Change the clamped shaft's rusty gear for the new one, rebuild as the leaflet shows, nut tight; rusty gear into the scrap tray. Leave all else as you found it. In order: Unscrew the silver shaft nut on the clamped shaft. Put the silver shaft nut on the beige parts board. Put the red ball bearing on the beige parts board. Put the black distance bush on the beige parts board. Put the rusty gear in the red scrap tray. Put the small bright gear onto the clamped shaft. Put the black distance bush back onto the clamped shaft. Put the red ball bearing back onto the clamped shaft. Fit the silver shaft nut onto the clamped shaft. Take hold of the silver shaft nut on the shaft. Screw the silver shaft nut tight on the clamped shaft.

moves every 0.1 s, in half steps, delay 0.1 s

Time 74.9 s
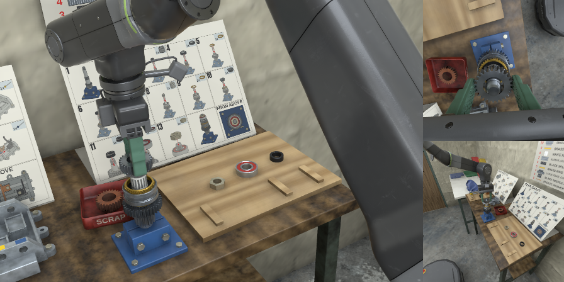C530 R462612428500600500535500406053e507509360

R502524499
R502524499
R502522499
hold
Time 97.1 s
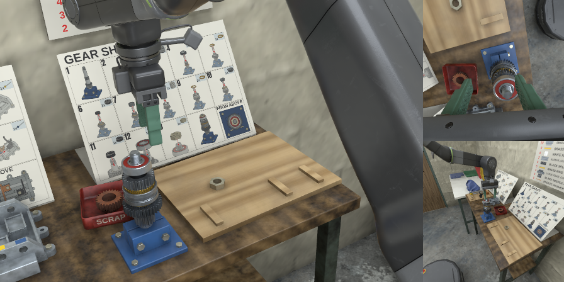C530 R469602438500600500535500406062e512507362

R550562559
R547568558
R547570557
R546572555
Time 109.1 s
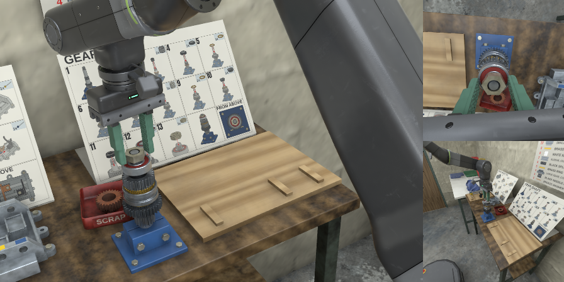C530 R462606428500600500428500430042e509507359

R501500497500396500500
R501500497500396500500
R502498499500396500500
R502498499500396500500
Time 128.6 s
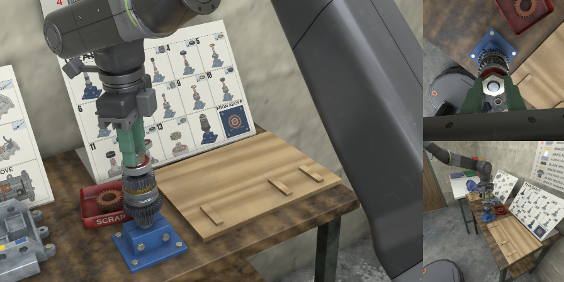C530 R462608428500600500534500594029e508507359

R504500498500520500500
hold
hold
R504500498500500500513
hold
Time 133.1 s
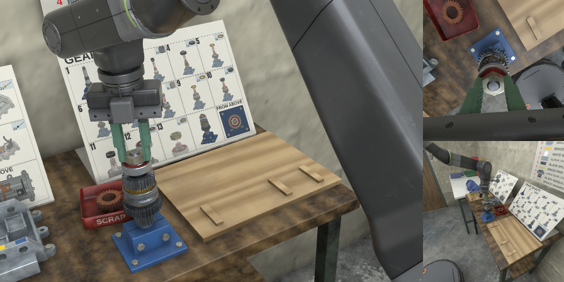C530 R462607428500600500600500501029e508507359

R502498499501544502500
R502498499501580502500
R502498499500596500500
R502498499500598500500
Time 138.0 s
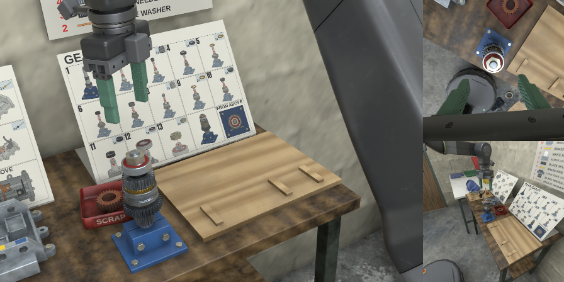C530 R462585428500600500543500590070e513502354

hold
hold
hold
hold
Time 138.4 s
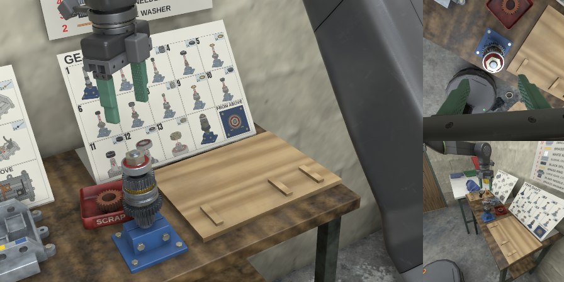C530 R462585428500600500543500590070e513502354

done
